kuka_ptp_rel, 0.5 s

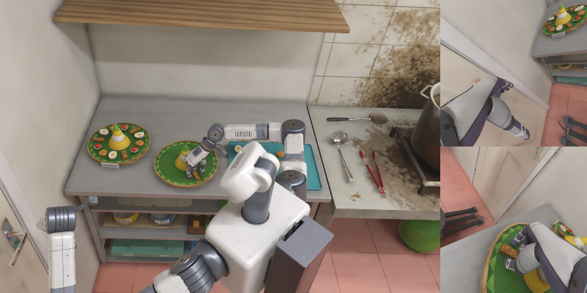R joints 76 59 -87 98 106 -52 -43, 532 -219 38, -1 0 -100, 31 95 0, 19, tips 15 24 124, 15 71 125, 7 45 71, -10 40 65, -21 39 59. L joints 42 68 -10 117 68 -96 29, 492 386 245, 0 0 -100, -100 0 0, 96, tips 15 12 123, 21 -106 124, 4 -106 125, -13 -107 122, -28 -104 102. Torso joints 628. Base. Camera -299 550 1268, 49 -54 -68, -72 -70 4

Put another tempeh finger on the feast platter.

R: PTP_REL {A1 4.02, A2 11.03, A3 -0.08, A4 4.06, A5 3.98, A6 -2.77, A7 -1.14}
R: GRIP(18.0)
R: SET_middle({middle_x -0.6, middle_y -1.3, middle_z 1.8})
R: SET_ring({ring_x 0.0, ring_y 0.3, ring_z 1.1})
R: SET_little({little_x -0.1, little_y -0.4, little_z 1.1})
L: PTP_REL {A1 0.31, A2 -0.10, A3 -0.14, A4 -0.10, A5 0.00, A6 -0.18, A7 -0.03}
SET_torso({t1 -0.9})
